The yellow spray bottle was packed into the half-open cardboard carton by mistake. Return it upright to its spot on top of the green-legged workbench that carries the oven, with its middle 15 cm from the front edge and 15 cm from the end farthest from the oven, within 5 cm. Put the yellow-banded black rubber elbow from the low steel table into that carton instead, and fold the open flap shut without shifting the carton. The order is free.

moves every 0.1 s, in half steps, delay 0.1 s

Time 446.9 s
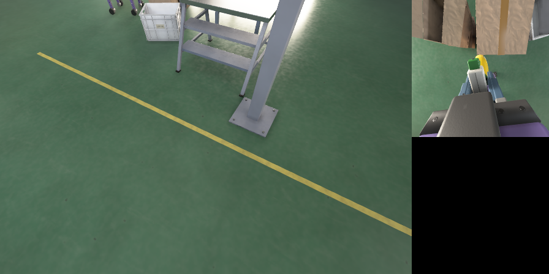C557 R292577999517599497483500402032e223510999

B448447499
B448447498
B447446498
B447446499
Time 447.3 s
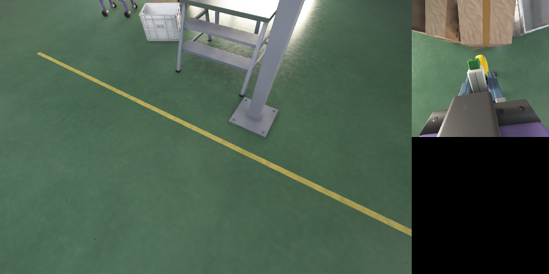C557 R265577999517599497482500402032e196510999

B448447499
B449447498
B448447498
B449448499
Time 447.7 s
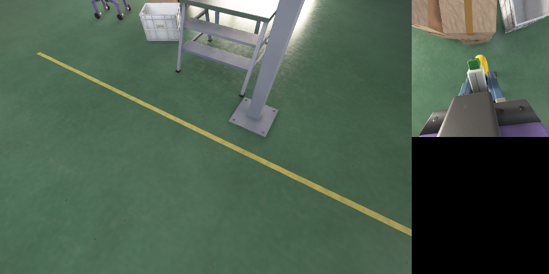C557 R235577999517599496482500402032e162510999

B450449499
B450449499
B451450499
B453452499
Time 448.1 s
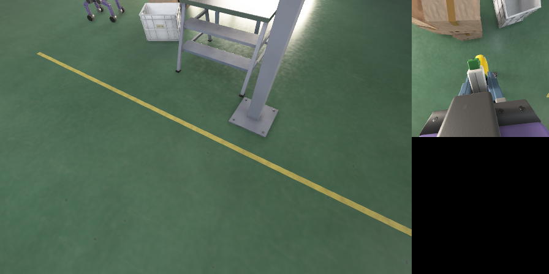C557 R211577999517599496481500402032e142510999

B453452499
B454454498
B456455498
B458456499
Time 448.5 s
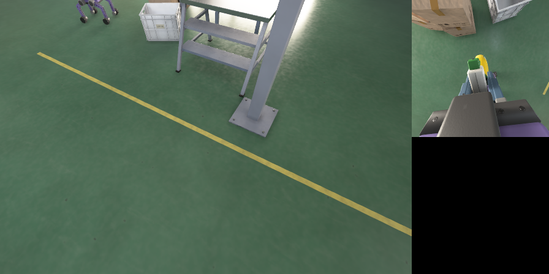C557 R184577999517599496481500402032e112510999

B459458499
B461460499
B463462499
B464464499
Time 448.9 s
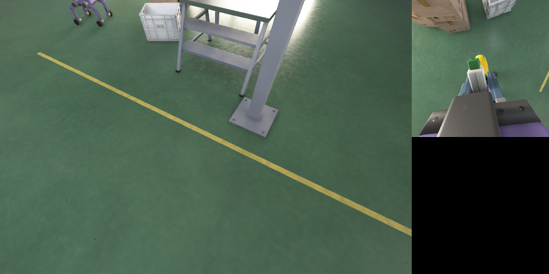C557 R163577999517598496481500402032e092510999

B465466499
B468467499
B471469499
B473472500
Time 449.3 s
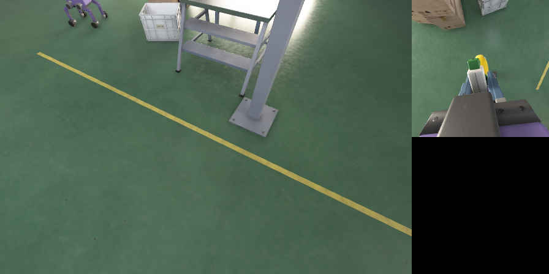C557 R147577999517598496480500402032e078510999

B474474500
B476476499
B479479499
B482481500
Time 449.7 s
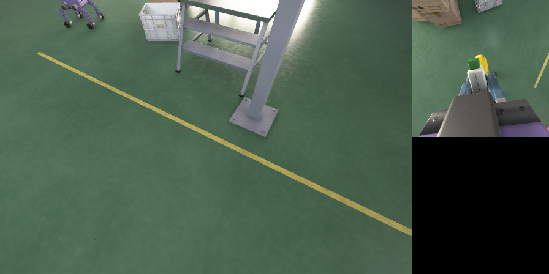C557 R132577999517598496480500402032e062510999

B484483500
B486486499
B489489499
B491491500
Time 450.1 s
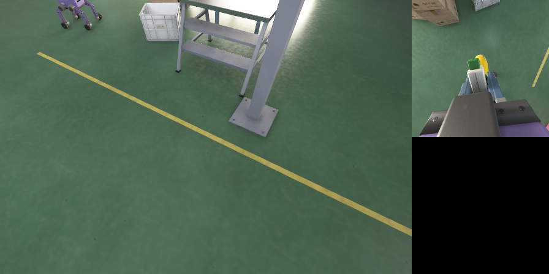C557 R125577999517599496480500402032e056510999

B494494500
B496496500
hold
B501498500
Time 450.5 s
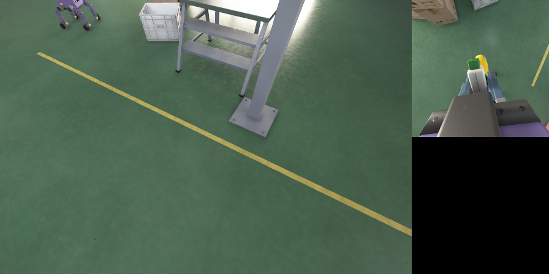C557 R121577999517599496480500402032e052510999

B503496500
B505493500
B507490499
B509487499
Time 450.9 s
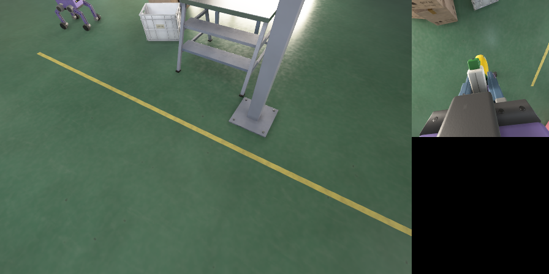C557 R122577999517598496480500402032e054510999

B510484499
B512482499
B514479498
B516477498
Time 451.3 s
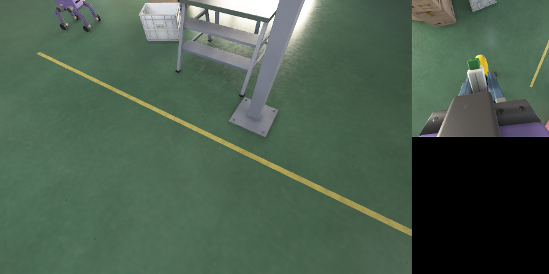C557 R125577999517598496480500402032e056510999

B517474498
B519471498
B521468498
B522466498
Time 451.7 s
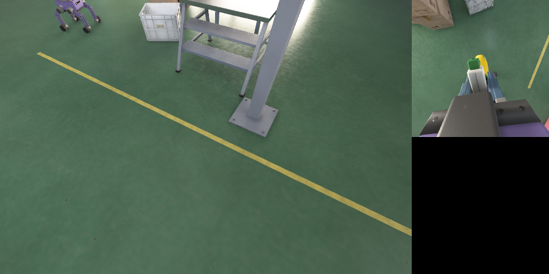C557 R130577999517598496479500402032e061510999

B523464497
B525462497
B527459497
B528457497
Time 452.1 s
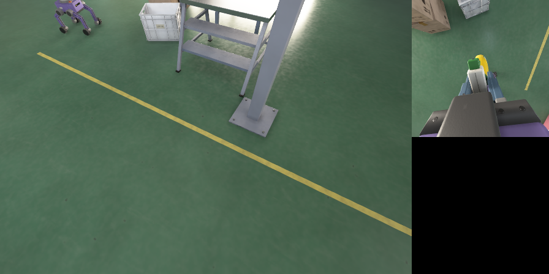C557 R136577999517598496478500402032e067510999

B529455497
B531453496
B533451496
B533450497
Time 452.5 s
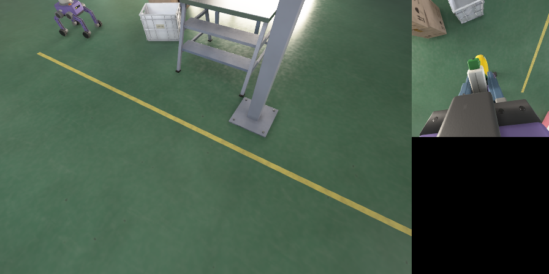C557 R146577991517599496477500403032e078510999

B534448496
B535446496
B536445496
B537443496
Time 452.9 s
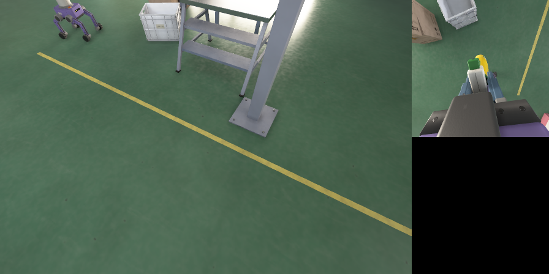C557 R153577967517599496476500403032e085510983

B537443496
B539441496
B539440496
B539439495
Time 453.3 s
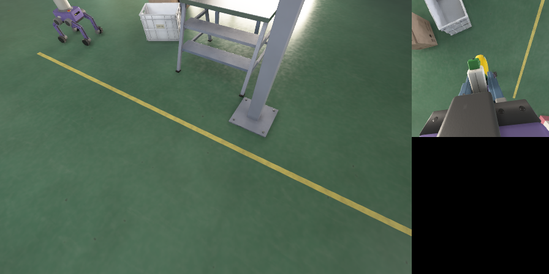C557 R163577936517598495475500403032e095510953

B540439495
B541438496
B541438496
B541437495
